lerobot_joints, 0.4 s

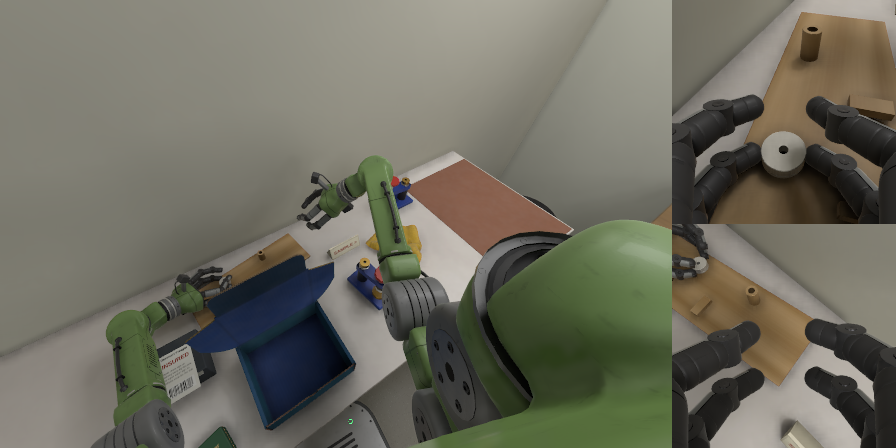R joints 19 -15 84 36 75 -106 58, 601 -198 1068, 44 55 -71, 78 -63 0, 28, tips 18 -22 147, 18 22 146, -18 22 147, -18 -22 147. L joints 13 10 27 38 94 -84 16, 621 97 896, 42 -81 -41, -89 -46 0, 26, tips 18 21 147, 18 -21 147, -18 -23 148, -18 23 147. Torso joints 806. Base. Head -27 50. Camera 102 -35 1648, 57 -29 -77, -46 -89 0
{"right_j1.pos": 18.7, "right_j2.pos": -14.6, "right_j3.pos": 84.0, "right_j4.pos": 35.6, "right_j5.pos": 74.8, "right_j6.pos": -105.8, "right_j7.pos": 58.3, "right_grip.pos": 22, "right_thumb_x.pos": 18.1, "right_thumb_y.pos": -22.4, "right_thumb_z.pos": 146.6, "right_index_x.pos": 18.4, "right_index_y.pos": 21.6, "right_index_z.pos": 146.4, "right_middle_x.pos": -18.4, "right_middle_y.pos": 22.1, "right_middle_z.pos": 146.9, "right_ring_x.pos": -18.4, "right_ring_y.pos": -22.3, "right_ring_z.pos": 147.0, "left_j1.pos": 13.3, "left_j2.pos": 10.0, "left_j3.pos": 27.0, "left_j4.pos": 38.0, "left_j5.pos": 93.6, "left_j6.pos": -84.3, "left_j7.pos": 15.7, "left_grip.pos": 21, "left_thumb_x.pos": 18.5, "left_thumb_y.pos": 21.4, "left_thumb_z.pos": 146.7, "left_index_x.pos": 18.4, "left_index_y.pos": -21.0, "left_index_z.pos": 146.6, "left_middle_x.pos": -18.4, "left_middle_y.pos": -22.8, "left_middle_z.pos": 147.5, "left_ring_x.pos": -18.4, "left_ring_y.pos": 22.8, "left_ring_z.pos": 147.0, "t1.pos": 805.5, "forward.pos": 0.0, "left.pos": 0.0, "turn_left.pos": 0.0, "pan.pos": -27.1, "tilt.pos": 50.1}

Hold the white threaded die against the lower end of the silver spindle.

{"right_j1.pos": 18.7, "right_j2.pos": -14.8, "right_j3.pos": 84.2, "right_j4.pos": 35.8, "right_j5.pos": 74.9, "right_j6.pos": -105.8, "right_j7.pos": 58.3, "right_grip.pos": 22, "right_thumb_x.pos": 18.1, "right_thumb_y.pos": -22.8, "right_thumb_z.pos": 146.4, "right_index_x.pos": 18.4, "right_index_y.pos": 21.7, "right_index_z.pos": 146.3, "right_middle_x.pos": -18.4, "right_middle_y.pos": 22.0, "right_middle_z.pos": 147.0, "right_ring_x.pos": -18.4, "right_ring_y.pos": -22.3, "right_ring_z.pos": 147.2, "left_j1.pos": 13.1, "left_j2.pos": 2.5, "left_j3.pos": 36.7, "left_j4.pos": 45.2, "left_j5.pos": 92.6, "left_j6.pos": -88.7, "left_j7.pos": 26.7, "left_grip.pos": 21, "left_thumb_x.pos": 18.5, "left_thumb_y.pos": 21.0, "left_thumb_z.pos": 146.5, "left_index_x.pos": 18.4, "left_index_y.pos": -21.0, "left_index_z.pos": 146.7, "left_middle_x.pos": -18.4, "left_middle_y.pos": -19.8, "left_middle_z.pos": 146.5, "left_ring_x.pos": -18.4, "left_ring_y.pos": 19.9, "left_ring_z.pos": 147.1, "t1.pos": 805.5, "forward.pos": 0.1, "left.pos": -0.1, "turn_left.pos": 0.0, "pan.pos": -27.0, "tilt.pos": 50.1}
